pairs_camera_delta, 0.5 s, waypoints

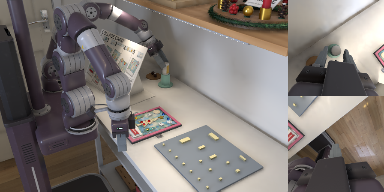R -70 164 942, 3 87 49, 8 49 -87, 0. L 105 -171 1524, 55 79 26, -27 46 -84, 52. Base. Camera 1495, -3 -88 -48

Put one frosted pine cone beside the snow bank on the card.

R: position x=+0 y=+0 z=+0 rotation rx=+0.0 ry=+0.0 rz=-0.1 | L: position x=-32 y=-21 z=+27 rotation rx=+9.7 ry=+3.0 rz=+8.3 | base forward=+0 left=+0 turn_left=+0.0
